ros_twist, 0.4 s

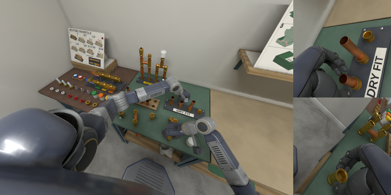R 330 -32 836, 0 0 -100, -14 99 0, 21, tips 15 30 124, 23 66 125, 6 66 124, -10 40 58, -21 40 53. L 591 -50 876, 1 -1 -100, -70 71 -2, 31, tips 15 -24 124, 24 -70 126, 6 -70 125, -10 -41 63, -22 -40 58. Base. Head 22 51. Camera 105 28 1445, 59 24 -77, 37 -93 0

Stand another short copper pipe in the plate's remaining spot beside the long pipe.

right_twist: {linear: {x: 0.038, y: -0.013, z: 0.083}, angular: {x: 0.00, y: 0.01, z: -0.14}}
right_gripper: {position: 0.007}
right_thumb: {thumb_x: 0.000, thumb_y: 0.000, thumb_z: 0.000}
right_index: {index_x: 0.000, index_y: 0.000, index_z: 0.000}
right_middle: {middle_x: 0.000, middle_y: 0.000, middle_z: 0.000}
right_ring: {ring_x: -0.001, ring_y: 0.003, ring_z: -0.005}
right_little: {little_x: -0.001, little_y: 0.003, little_z: -0.004}
left_twist: {linear: {x: -0.017, y: 0.054, z: 0.112}, angular: {x: 0.00, y: 0.00, z: 0.03}}
left_gripper: {position: 0.031}
left_thumb: {thumb_x: 0.000, thumb_y: 0.000, thumb_z: 0.000}
left_index: {index_x: 0.000, index_y: 0.000, index_z: 0.000}
left_middle: {middle_x: 0.000, middle_y: 0.000, middle_z: 0.000}
left_ring: {ring_x: 0.000, ring_y: 0.000, ring_z: 0.003}
left_little: {little_x: -0.001, little_y: 0.000, little_z: 0.003}
cmd_vel: {linear: {x: 0.000, y: 0.000}, angular: {z: 0.000}}
head: {pan: 0.00, tilt: 0.00}
